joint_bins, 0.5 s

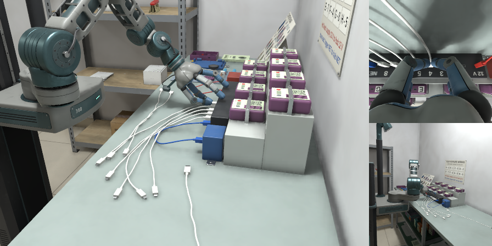R joints 41 -114 45 102 43 11 9, 529 252 854, 70 3 -71, 47 73 50, 77, tips 0 -13 158, 15 0 160, 0 83 157, -87 0 158. Torso joints 576. Base. Camera 743 -795 1276, -26 86 -44, 96 28 -1

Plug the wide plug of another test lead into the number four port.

128 127 128 128 128 128 128 139 128 114 129 136 128 129 128 128 128 128 128 128 128 128 128 128
